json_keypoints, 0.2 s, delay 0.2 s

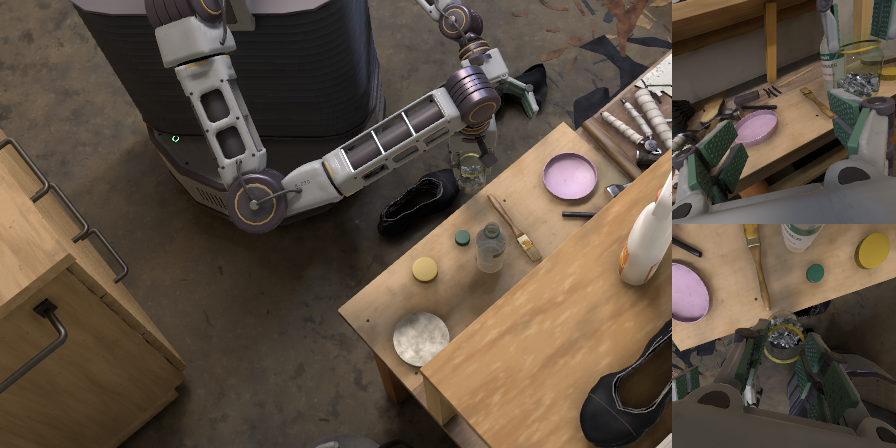R 522 -364 557, 0 0 -100, -99 -15 0, 42. L 591 -248 496, 42 -88 -21, -90 -43 1, 100. Camera 536 -1173 2081, -15 40 -90, 99 9 -13
{"right": {"points": [522.5, -364.4, 677.3, 552.8, -359.3, 557.3, 491.7, -368.8, 557.4]}, "left": {"points": [539.9, -141.8, 521.4, 536.7, -273.6, 496.5, 644.8, -221.4, 495.8]}}

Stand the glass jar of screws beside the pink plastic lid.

{"right": {"points": [593.9, -332.3, 671.1, 618.0, -322.6, 551.2, 571.2, -340.7, 550.9]}, "left": {"points": [540.0, -142.0, 522.0, 536.7, -273.8, 497.1, 644.8, -221.7, 496.4]}}
